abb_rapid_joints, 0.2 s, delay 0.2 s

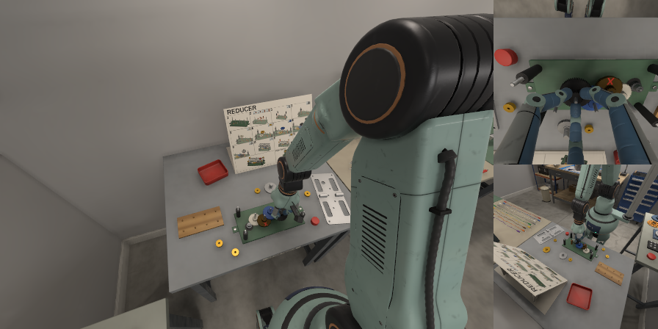R joints -2 23 133 0 20 -66, 350 16 66, -1 0 -100, 37 93 0, 16, tips 0 -15 147, 14 8 146, -15 8 147. Torso joints 315. Base. Camera 46 197 715, 65 -11 -76, -17 -99 0
MoveAbsJ [-2.3,22.8,132.5,0.0,20.4,-65.8], vmax, fine, tool0;
g_MoveTo 15.8;
Set_thumb [0.0,-14.9,146.8];
Set_index [13.9,8.1,146.1];
Set_middle [-14.6,8.2,146.8];
Set_torso [315.5];
Set_base [0.0,0.0,0.0];

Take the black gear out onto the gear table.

MoveAbsJ [-2.3,22.4,132.5,0.1,20.8,-65.9], vmax, fine, tool0;
g_MoveTo 0.8;
Set_thumb [0.0,-4.1,141.8];
Set_index [3.3,1.4,141.0];
Set_middle [-1.3,0.9,140.1];
Set_base [-0.2,0.0,0.0];
